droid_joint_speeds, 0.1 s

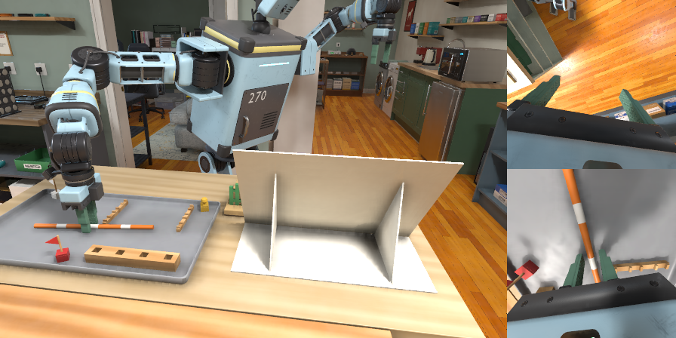R joints 94 116 -108 89 97 -61 -72, 137 -723 877, -1 0 -100, -68 73 0, 28. L joints 19 119 18 109 124 -97 26, 347 430 1230, 0 0 -100, 0 100 0, 110. Torso joints 474. Base. Camera 918 -953 1339, -62 67 -40, 73 68 1

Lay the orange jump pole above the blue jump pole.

[0.04, 0.00, -0.03, -0.07, 0.11, -0.02, -0.12, 1.00, 0.00, 0.00, 0.00, 0.00, 0.00, 0.00, 0.00, 0.00, 0.000, 0.000, 0.000, 0.00]
